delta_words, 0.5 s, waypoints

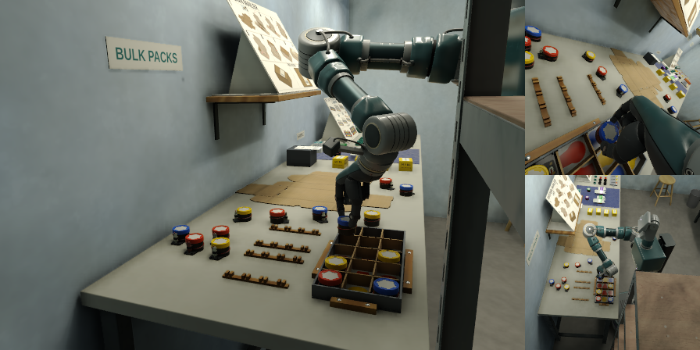R 173 287 786, -5 100 1, -23 -2 97, 23, tips 16 21 124, 15 72 125, 7 45 62, -11 43 56, -22 42 51. Base. Camera 367, -1 23 97, 100 3 0

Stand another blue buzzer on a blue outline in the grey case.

R left 1 down 22 near 1 tipaway 0 close 16t501510498i501490498m500500500r500500500l501500500 B500500500
